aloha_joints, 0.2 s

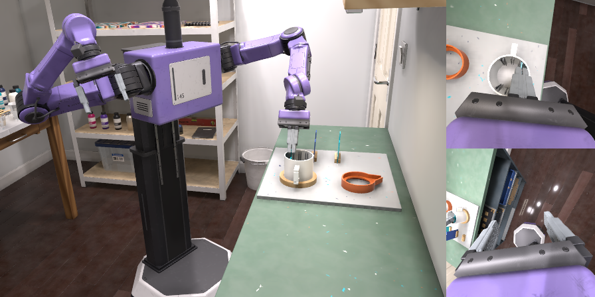R joints 114 127 121 142 -14 -137 -77, 241 -421 314, 43 -3 -90, -50 -84 -21, 94. L joints 108 29 63 95 96 45 -16, 561 0 114, 24 -49 -84, -89 -45 0, 2. Torso joints 753. Base. Camera 1182 -971 584, -64 68 -37, 74 67 -4
[1.886, 0.508, 1.103, 1.665, 1.675, 0.784, -0.287, 0.02, 1.986, 2.225, 2.119, 2.480, -0.251, -2.397, -1.339, 1.00, 0.753, 0.000, 0.000, 0.000]

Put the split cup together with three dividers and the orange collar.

[1.885, 0.506, 1.102, 1.664, 1.674, 0.783, -0.285, 0.17, 1.986, 2.224, 2.119, 2.480, -0.252, -2.397, -1.339, 1.00, 0.753, 0.000, 0.000, 0.000]
